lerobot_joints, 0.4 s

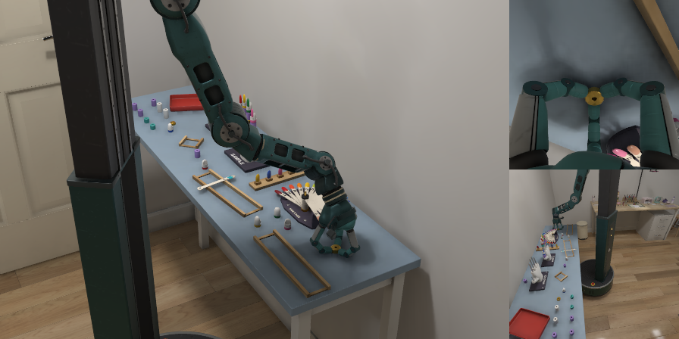R joints -18 12 54 -44 -51 -100, 452 57 777, 0 0 -100, -78 63 0, 21, tips 0 -19 135, 16 9 135, -16 9 136. Torso joints 837. Base. Camera 444 -1397 1870, -12 85 -50, 99 13 -1
{"j1.pos": -17.6, "j2.pos": 12.4, "j3.pos": 53.8, "j4.pos": -43.7, "j5.pos": -50.6, "j6.pos": -99.6, "grip.pos": 14, "thumb_x.pos": 0.0, "thumb_y.pos": -18.6, "thumb_z.pos": 135.1, "index_x.pos": 16.1, "index_y.pos": 9.3, "index_z.pos": 135.4, "middle_x.pos": -16.1, "middle_y.pos": 9.3, "middle_z.pos": 135.5, "t1.pos": 837.1, "forward.pos": 0.0, "left.pos": 0.0, "turn_left.pos": 0.0}

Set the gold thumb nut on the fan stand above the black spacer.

{"j1.pos": -17.6, "j2.pos": 9.1, "j3.pos": 66.1, "j4.pos": -39.4, "j5.pos": -57.3, "j6.pos": -106.9, "grip.pos": 4, "thumb_x.pos": 0.0, "thumb_y.pos": -15.8, "thumb_z.pos": 133.8, "index_x.pos": 11.2, "index_y.pos": 6.7, "index_z.pos": 132.5, "middle_x.pos": -11.1, "middle_y.pos": 6.3, "middle_z.pos": 132.6, "t1.pos": 837.1, "forward.pos": -0.2, "left.pos": 0.0, "turn_left.pos": 0.0}
